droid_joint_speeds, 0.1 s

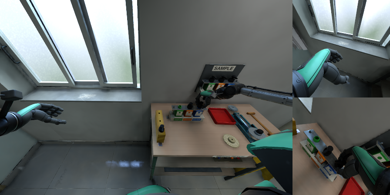R joints 69 94 -87 96 90 -32 -1, 439 -511 139, -1 0 -100, 100 5 -1, 24, tips 15 29 124, 24 68 125, 6 67 124, -10 43 56, -22 42 50. L joints 34 89 -42 130 50 -42 94, 467 254 254, 25 -51 -82, -91 -42 -1, 64, tips 15 -7 124, 21 -86 125, 4 -86 126, -12 -87 121, -28 -89 109. Torso joints 333. Base. Camera 102 -25 599, 72 -22 -65, -28 -96 1

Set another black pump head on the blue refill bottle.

[-0.03, -0.04, -0.03, -0.05, 0.01, 0.06, -0.02, 0.91, 0.000, 0.000, 0.000, 0.000, 0.000, 0.000, 0.000, 0.000, 0.000, 0.000, 0.000, 0.000, 0.000, 0.000, 0.000, 0.00, -0.03, 0.00, -0.01, 0.00, -0.02, -0.01, 0.33, 0.000, 0.000, 0.000, 0.000, 0.000, 0.000, 0.000, 0.000, 0.000, 0.000, 0.000, 0.000, 0.000, 0.000, 0.000, 0.000, 0.000, 0.000, 0.00]
